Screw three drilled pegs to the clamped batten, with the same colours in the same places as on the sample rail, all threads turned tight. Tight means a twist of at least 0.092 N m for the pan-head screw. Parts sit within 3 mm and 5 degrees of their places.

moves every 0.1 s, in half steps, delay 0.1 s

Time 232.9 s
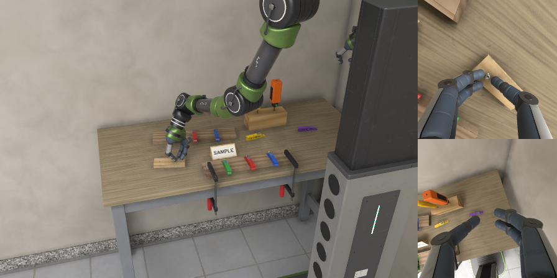C532 R640665671492587549600506506025t500478645i512520646m488521646e657663571 L463747615502600502427503432010t500514646i512487647m488486646e525655566

Lt500495500i500505500m500504500
Lt500495500i500505500m500505500
Lt500499500i500500499m500505500
Li500500499m500505500
Lt500498499i500502499m500502500
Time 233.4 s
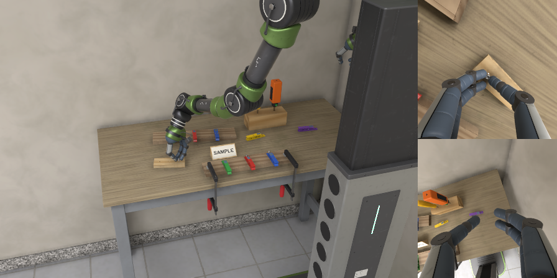C532 R640665671492587549600506506025t500478645i512520646m488521646e657663571 L463747615502600502427503432002t500510646i512490647m488492647e525655566

Lt500495498i500505499m500501499
Lt500493498i500507499m500501499
Lt500494498i500506498
hold
hold
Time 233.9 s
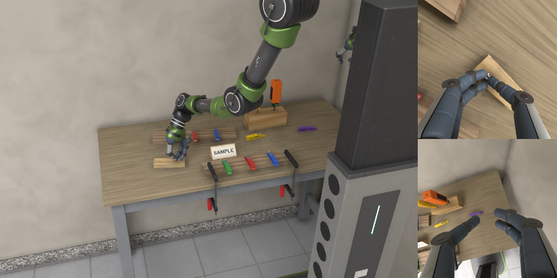C532 R640665671492587549600506506025t500478645i512520646m488521646e657663571 L463747615502600502427503432000t500508645i512490647m488494646e525655566

L501484498
L505466498
L520446497
L545438493500498500500
L578438491
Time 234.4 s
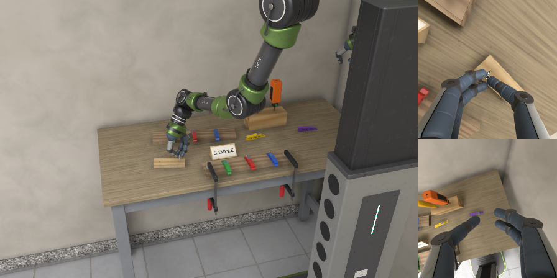C532 R640665671492587549600506506025t500478645i512520646m488521646e657663571 L464742615502600503427503432000t500508645i512490647m488494646e527656563

L604446490500496500500
L620458487
L628472488499496497500
L631488487499496497500
L631502487499496497500
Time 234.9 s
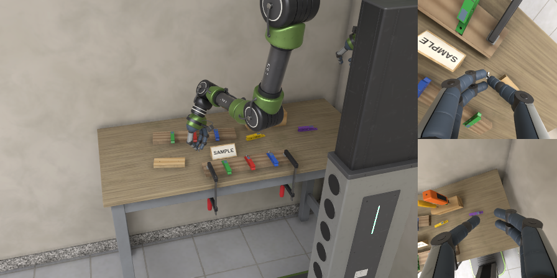C532 R641665671492587549600506506025t500478645i512520646m488521646e657663571 L487732613502600502428503430000t500508645i512490647m488494646e540661552

L620522487501496498500
L602538489501496498500
L572544490
L541542494
L516528497
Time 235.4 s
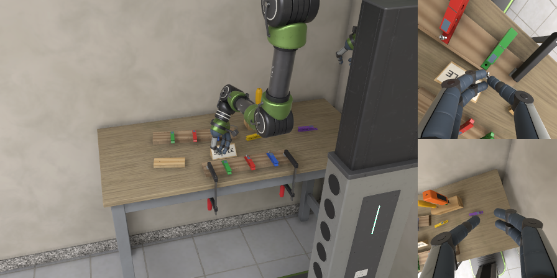C532 R641665671492587549600506506025t500478645i512520646m488521646e657663571 L508738611502600502430503428000t500508645i512490647m488494646e547663543

hold
hold
hold
Lt500497499i500507498
hold
hold
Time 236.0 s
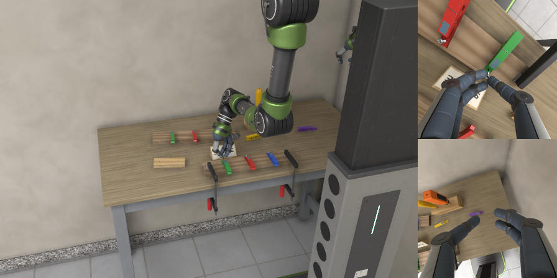C532 R640665671492587549600506506025t500478645i512520646m488521646e657663571 L509741611503600502430504428000t500508645i512490647m488494646e547663543

hold
hold
hold
Li500508497
hold
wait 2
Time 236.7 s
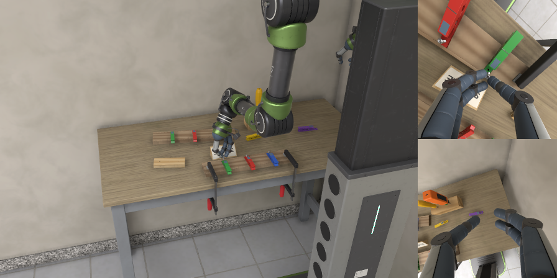C532 R641665671492587549600506506025t500478645i512520646m488521646e657663571 L509741611503600502430504428000t500509645i512490648m488494646e547663543

hold
hold
L503508497
L505514498
L505514498
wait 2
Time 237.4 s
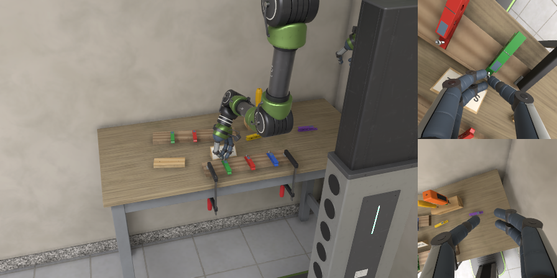C532 R641665671492587549600506506025t500478645i512520646m488521646e657663571 L510743611503600502430504428000t500509645i512490648m488494646e547663544

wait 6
L501500498
L501502498
L501504498
L500506500
hold
hold
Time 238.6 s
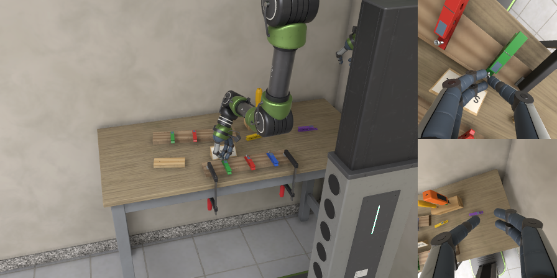C532 R641665671492587549600506506025t500478645i512520646m488521646e657663571 L510744611503600502430504428000t500509645i512490648m488494646e547663544

hold
hold
hold
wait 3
L500500500
hold
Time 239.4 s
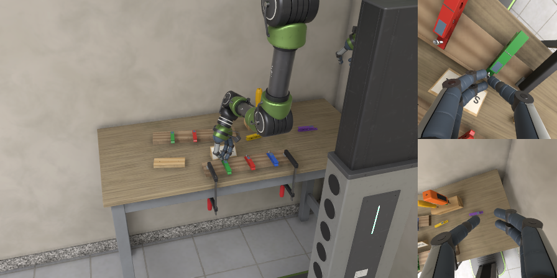C532 R641665671492587549600506506025t500478645i512520646m488521646e657663571 L510744611503600502430504428000t500509645i512490648m488494646e547663544

L499500502
hold
hold
hold
hold
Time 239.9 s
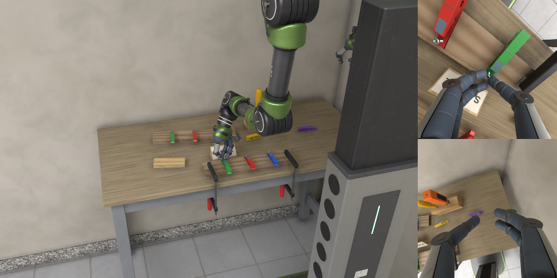C532 R641665671492587549600506506025t500478645i512520646m488521646e657663571 L510744612503600502430504428000t500509645i512490648m488494646e547663545

hold
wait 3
L500500500
hold
L499500502
hold
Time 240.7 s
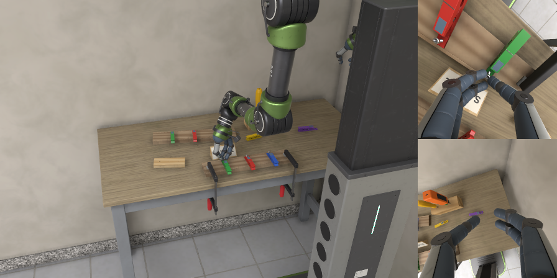C532 R641665671492587549600506506025t500478645i512520646m488521646e657663571 L510744612503600502430504428000t500509645i512490648m488494646e547663545

hold
hold
hold
hold
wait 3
L500500496
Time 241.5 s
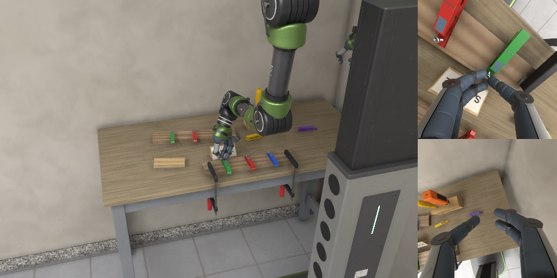C532 R641665671492587549600506506025t500478645i512520646m488521646e657663571 L510745612503600502430504428000t500509645i512490648m488494646e547663545

hold
L500500494
hold
L501498496
hold
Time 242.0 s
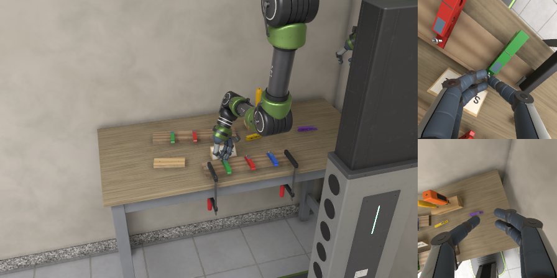C532 R641665671492587549600506506025t500478645i512520646m488521646e657663571 L510745612503600502430504428000t500509645i512490648m488494646e547663545

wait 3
L503500499
hold
L503502499
L501502498
L499502497
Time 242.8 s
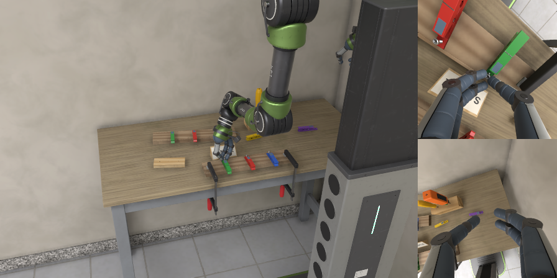C532 R641665671492587549600506506025t500478645i512520646m488521646e657663571 L510745612503600502430504428000t500509645i512491648m488494646e547663545

L497500497t500498499i500506497m500499500
L497500497
hold
Li500504498
L501500498
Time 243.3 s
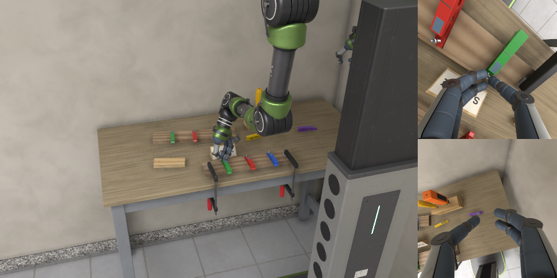C532 R640665671492587549600506506025t500478645i512520646m488521646e657663571 L510745612503600502430504428000t500510646i512491647m488494646e547663545

L503500499
hold
L504500500
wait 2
L503500499t500495499
L501500498t500495498m500501499
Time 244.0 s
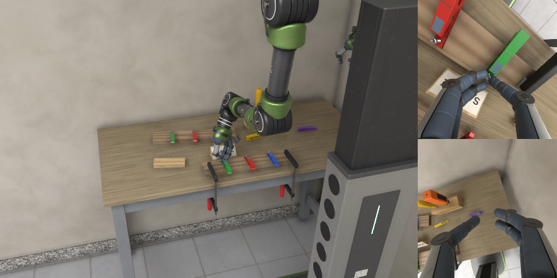C532 R640665671492587549600506506025t500478645i512520646m488521646e657663571 L510746612503600502430504428001t500510646i512492646m488494646e547663545

Lt500494498i500505499
hold
Li500505498
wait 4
L503494499
L503492499
L503492499
hold
hold
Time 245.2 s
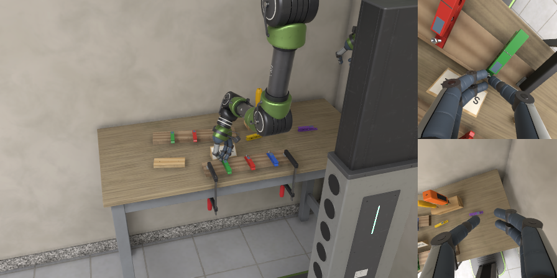C532 R640665671492587549600506506025t500478645i512520646m488521646e657663571 L510745612503600502430504428000t500510646i512492647m488495645e547663545

hold
hold
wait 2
L501480498t500497499i500502499
L502460501502502501500t500501500i500500501
L512436509509510505500t500503500i500497500m500498500
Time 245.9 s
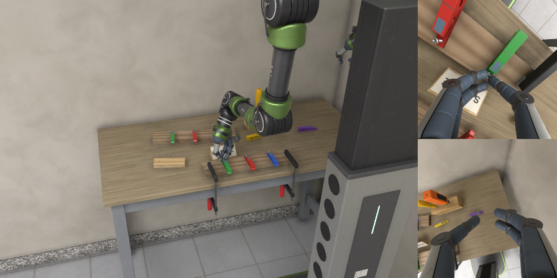C532 R640665671492587549600506506025t500478645i512520646m488521646e657663571 L510744612503600502430504428000t500509646i512493646m488495645e547663544

L522420521519522513500t500510501i500490501m500490501
L537410539529534519500t500516500i500483500m500481502
L548406554535544521500t500522500i500478501m500477502
L558410568537550522500t500525499i500476500m500475501
L563416577536554524500t500518499i500481500m500481500
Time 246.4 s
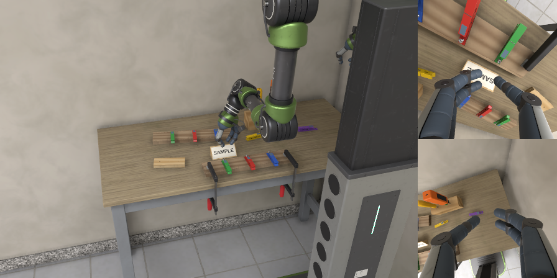C532 R641665671492587549600506506025t500478645i512520646m488521646e657663571 L515728618495599516419506442027t500523646i512479647m488480646e550663535

L567424583534556523500m500487500
L568430587531560524500
L570436588525564524500t500501500
L571440590518568526500
L574442594514570526500
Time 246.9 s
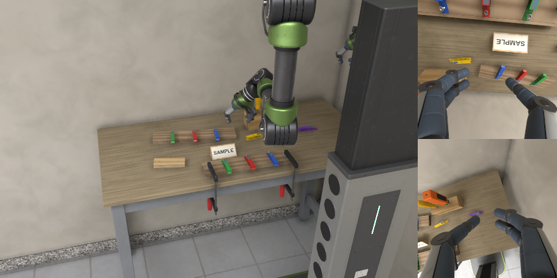C532 R641665671492587549600506506025t500478645i512520646m488521646e657663571 L528712636491590542402499481063t500541645i512460647m488460647e550663530

L573446596507572526500
L574450598503572527500
L574452600496572528500
L576454601490570526500
L575456603484570526500
